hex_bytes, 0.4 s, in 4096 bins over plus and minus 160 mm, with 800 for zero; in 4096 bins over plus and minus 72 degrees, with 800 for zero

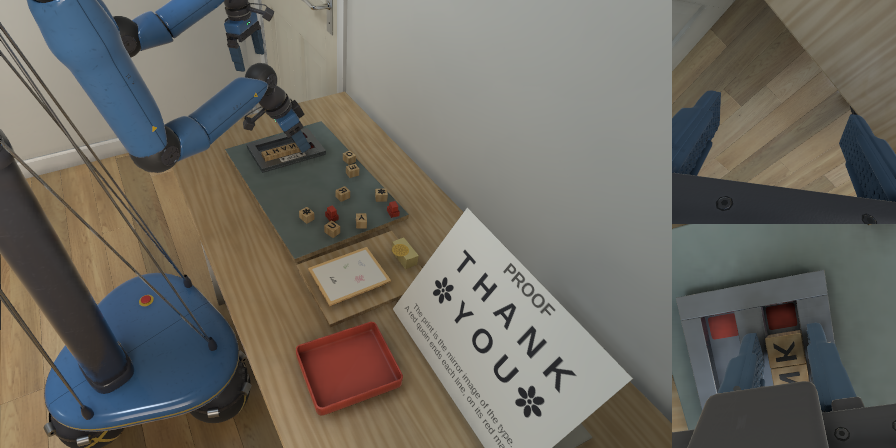R -95 768 1102, 36 91 18, 44 0 -90, 37. L -252 657 1365, 9 100 3, -44 7 -89, 94. Camera 817, 0 70 72, 100 0 0

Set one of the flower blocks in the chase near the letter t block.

81E9FA5F88477B87B79C38017FF800800800800000
